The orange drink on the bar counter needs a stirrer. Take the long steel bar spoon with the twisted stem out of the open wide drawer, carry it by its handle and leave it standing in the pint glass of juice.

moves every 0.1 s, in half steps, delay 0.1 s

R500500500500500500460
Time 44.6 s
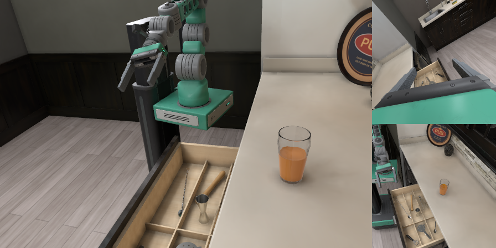C528 R452578464469548418415524546110e506532606

R501516499504500496460
R504542499512500492460
R509578498519502488500
R516604496525502486460
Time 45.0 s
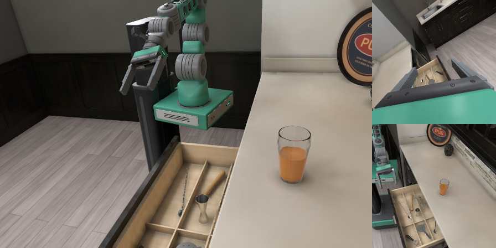C528 R452583464470552420416525548100e505531604

R521620500528502486460
R525624501529500487460
R531624504527498491460
R534620507526496496460
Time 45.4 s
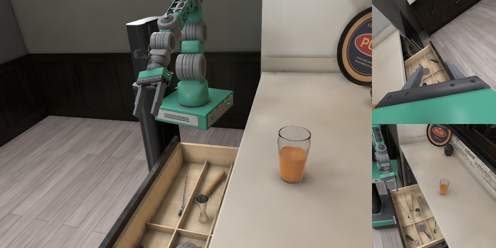C528 R456606463475568431418523553064e501528595

R536620513524494500500
R539618516522492504500
R542618519520490507500
R541616522517488506500
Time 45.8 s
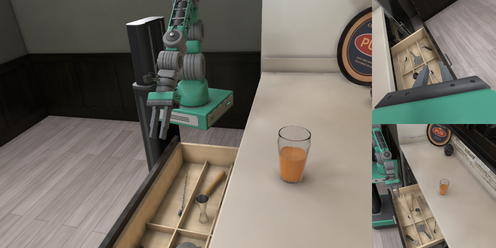C528 R463629466477578442416515552028e496527585

R541614527515488505500
R541612530514486506500
R539610534512486508500
R539608537512486508500
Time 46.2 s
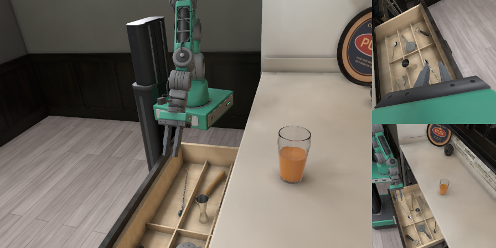C528 R471651471478583448411506546028e495529573

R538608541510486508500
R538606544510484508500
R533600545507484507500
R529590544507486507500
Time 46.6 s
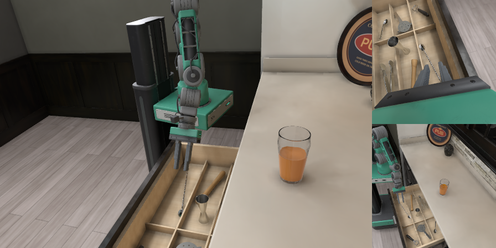C528 R478671479479585452407498537028e495533560

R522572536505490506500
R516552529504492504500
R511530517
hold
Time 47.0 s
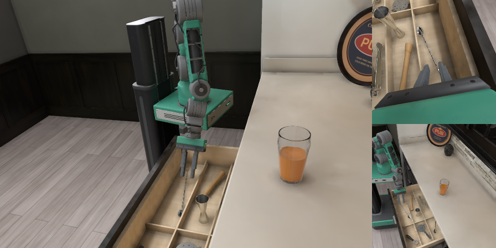C528 R482683485479586453405493531028e498539550

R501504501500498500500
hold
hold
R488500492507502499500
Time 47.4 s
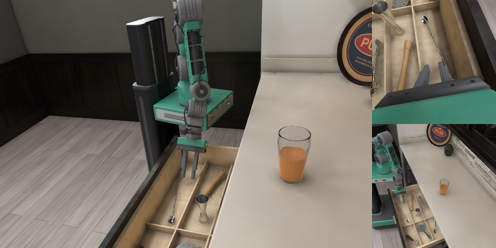C528 R483685486479586453405493530028e498540548

R477502483516504496500
R460506471526506496500
R455510465530506494500
R458512468530506494500
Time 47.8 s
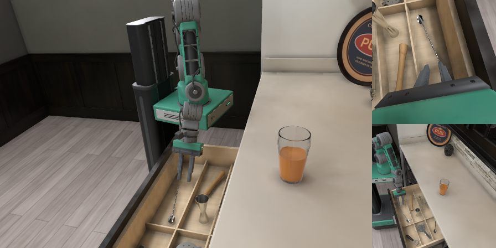C528 R478686482480591464405492531028e496539546

R468512477523504495500
R484508488
R493504495504502499500
R500500500
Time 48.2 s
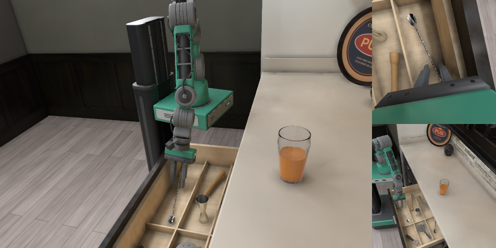C528 R472688478482595476406490532028e492542539

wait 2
R500500500
hold
R500502503
R500506503
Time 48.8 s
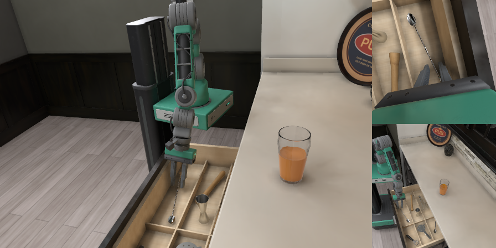C528 R472688478482596477406490533028e492542539

R498508504
R500510503
R500508503
R501510501
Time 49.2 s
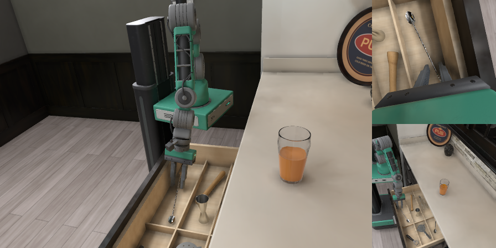C528 R472690479482596477406490533028e491543538

R500508500
R500508500
R500506500
R500506500
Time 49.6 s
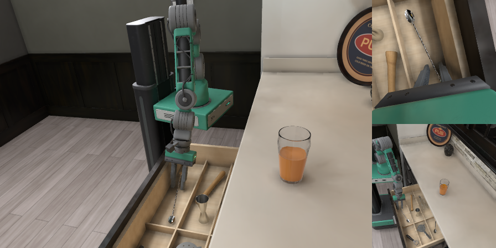C528 R472691479482595477406490533028e491544537

R500500500
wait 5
R500500500500500500472
hold
R500502500
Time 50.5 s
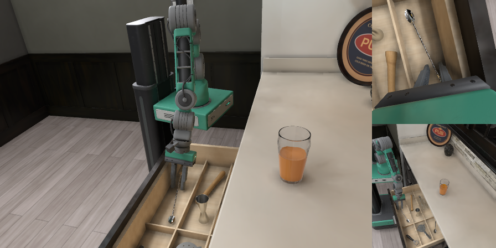C528 R472691479482595477406490533028e491544537

hold
hold
hold
hold
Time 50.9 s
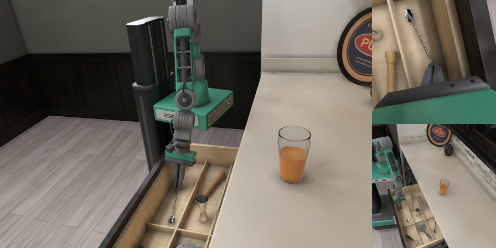C528 R472691479482595477406490533005e491544537

hold
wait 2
R501484501
R503460500499502499500
R504422496497506497500
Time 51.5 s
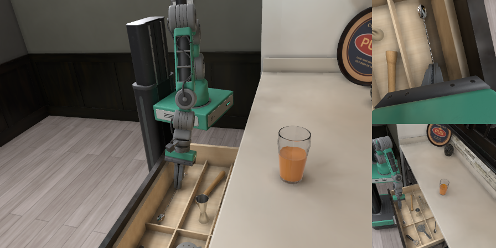C528 R472691479482596477406490533003e491543538

R507394493495510494500
R512380495493514490500
R513376494491518487500
R516376491489520485500
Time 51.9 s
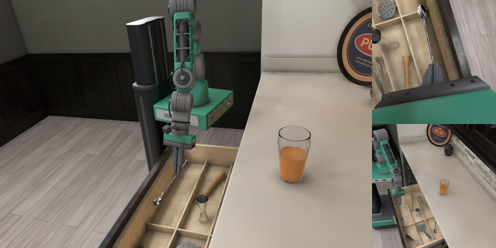C528 R474673478484595474408495539003e493534552

R519376488488524481500
R523376487488526478500
R526376484487526477500
R531378483487526474500
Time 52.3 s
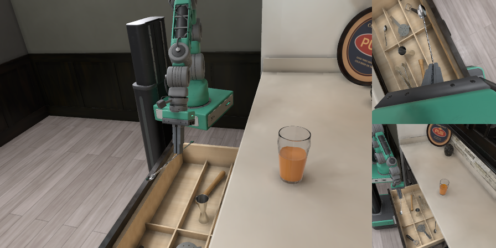C528 R478647476491594468416511554003e494528571

R533382480487528471500
R536384478487528468500
R541388476487526468500
R545392475489526467500
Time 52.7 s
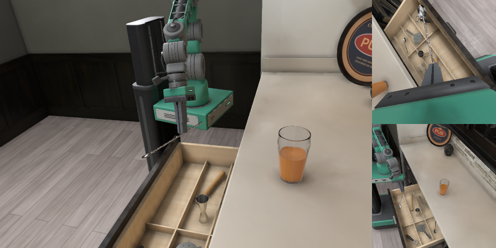C528 R484624473502592460431530566003e496526584

R547396474490526466500
R549402474492526464500
R552406471492524464500
R557412470495522464500
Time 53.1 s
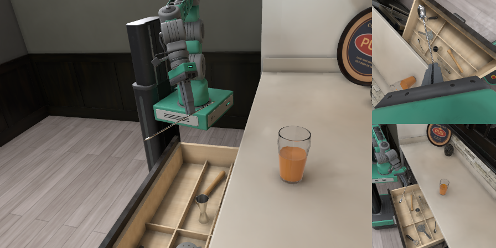C528 R493605468514587453452548573003e498526589

R558416469496522463500
R562422467499520463500
R565426468499520463500
R568432465500520462500
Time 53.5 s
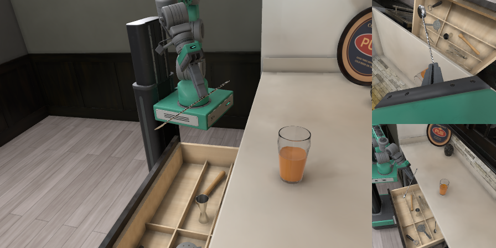C528 R503591463525582448472557577003e497525588

R570436464502520460500
R575438461505520461500
R578442458506518462500
R583446457507516461500
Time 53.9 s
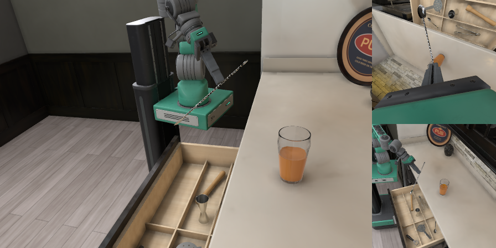C528 R518577455538574445501559581003e496524582

R588450457509516459500
R594454455512516459500
R600458449513514461500
R606462447514512462500
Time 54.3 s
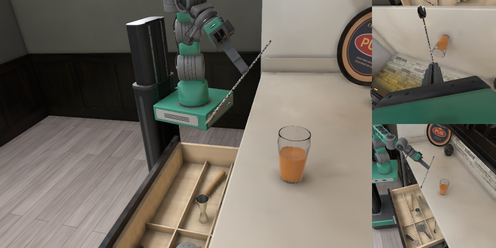C528 R535567446550567445524550583003e495524573

R609466444513510464500
R612472444514510465500
R612478444514508468500
R613484443517508471500
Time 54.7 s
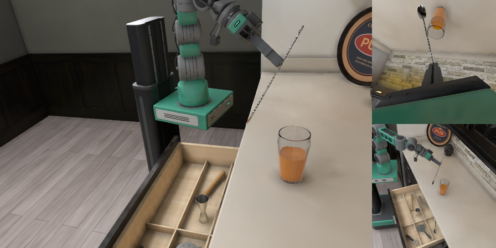C528 R556561436561560448540534585003e495525560

R609490444517506474500
R591494455514504479500
R565496468508504485500
R535498482
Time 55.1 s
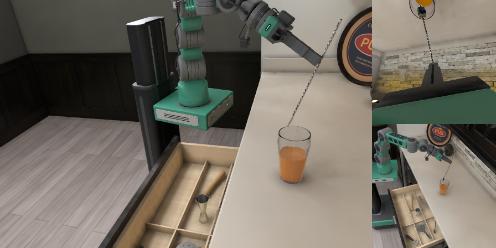C528 R575560426568555452547518587003e500531544

hold
hold
hold
hold
R494524497503500497500
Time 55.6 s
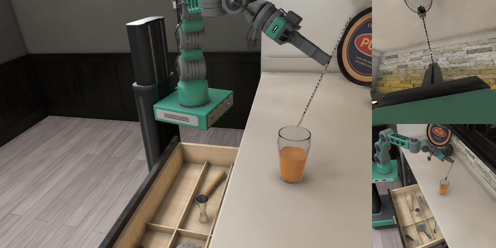C528 R578559425569554451548517586003e502532541

R490552492504498496500
R485584489506498495500
R482600489506498495500
R480610493506500495500
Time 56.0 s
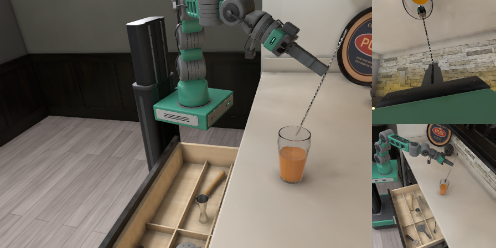C528 R576568424570553453547514587003e501533540

R479612495506500495500
R480600496504500496500
R485586498503500497500
R487562498
